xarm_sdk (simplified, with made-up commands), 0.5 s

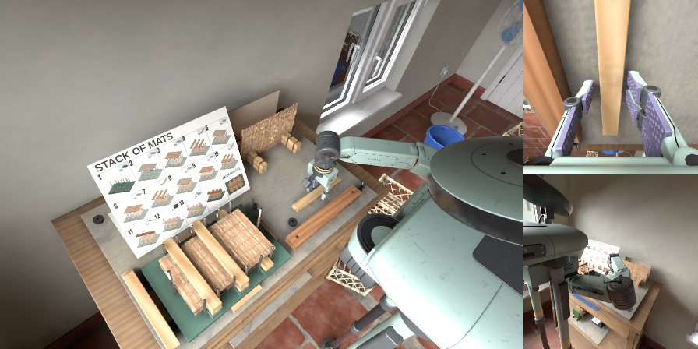R 505 -173 40, -1 -19 -98, 100 -1 0, 44. Base. Camera 191 493 891, 43 -49 -76, -66 -75 11
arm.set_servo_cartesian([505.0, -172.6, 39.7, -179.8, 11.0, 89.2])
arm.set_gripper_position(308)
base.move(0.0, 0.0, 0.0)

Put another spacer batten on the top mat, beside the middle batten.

arm.set_servo_cartesian([505.2, -172.6, 40.0, -179.9, 11.0, 89.2])
arm.set_gripper_position(0)
base.move(0.0, -0.2, 0.0)
